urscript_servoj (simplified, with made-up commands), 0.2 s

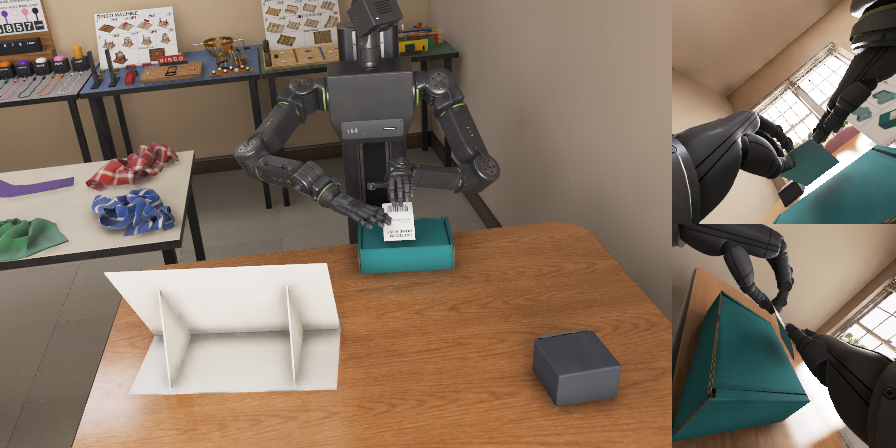R joints 68 30 -66 79 88 -40 -22, 643 -27 830, 21 33 -92, 50 77 39, 25, tips 47 87 63, 22 120 82, 4 129 86, -15 122 82, -33 101 74. L joints 41 24 -57 110 -42 -65 73, 612 56 887, 88 1 -47, -47 0 -88, 0, tips 12 -33 104, 20 -41 102, 4 -41 101, -11 -62 102, -23 -63 92. Torso joints 557. Base. Camera 2151 17 1666, -88 -7 -47, -4 100 -8
right: servoj([1.1880, 0.5305, -1.1456, 1.3712, 1.5399, -0.7041, -0.3910])
right: rq_move(176)
right: set_thumb([0.047, 0.087, 0.063])
right: set_index([0.022, 0.120, 0.082])
right: set_middle([0.004, 0.129, 0.086])
right: set_ring([-0.015, 0.122, 0.082])
right: set_little([-0.033, 0.101, 0.074])
left: servoj([0.7112, 0.4204, -0.9943, 1.9215, -0.7371, -1.1262, 1.2757])
left: rq_move(255)
left: set_thumb([0.012, -0.033, 0.104])
left: set_index([0.020, -0.041, 0.102])
left: set_middle([0.004, -0.041, 0.101])
left: set_ring([-0.011, -0.062, 0.102])
left: set_little([-0.023, -0.063, 0.092])
set_torso([0.557])
set_base([0.000, 0.000, 0.0000])

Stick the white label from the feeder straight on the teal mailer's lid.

right: servoj([1.1556, 0.3971, -1.1056, 1.1742, 1.6816, -0.7587, -0.6765])
right: set_index([0.022, 0.119, 0.082])
right: set_little([-0.034, 0.103, 0.071])
left: servoj([0.6816, 0.4229, -1.0166, 1.8930, -0.7924, -1.1103, 1.3308])
left: set_thumb([0.013, -0.057, 0.092])
left: set_index([0.018, -0.035, 0.098])
left: set_middle([0.004, -0.032, 0.095])
set_base([0.000, 0.000, 0.0003])
